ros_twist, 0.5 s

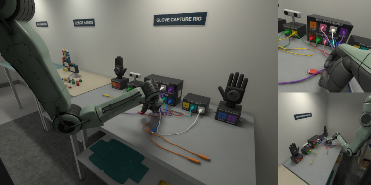R 540 -177 37, 6 42 -91, 99 -10 1, 2, tips 22 41 129, 24 72 131, 8 52 90, -13 48 80. Base. Camera -70 -559 467, 74 53 -40, 59 -81 1

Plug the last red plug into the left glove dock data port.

twist: {linear: {x: 0.010, y: -0.067, z: -0.040}, angular: {x: -0.13, y: -0.01, z: 0.37}}
gripper: {position: 0.014}
thumb: {thumb_x: 0.000, thumb_y: -0.015, thumb_z: -0.001}
index: {index_x: -0.002, index_y: 0.016, index_z: 0.000}
middle: {middle_x: 0.000, middle_y: 0.000, middle_z: 0.000}
ring: {ring_x: 0.000, ring_y: 0.000, ring_z: 0.000}
cmd_vel: {linear: {x: 0.000, y: 0.000}, angular: {z: 0.000}}
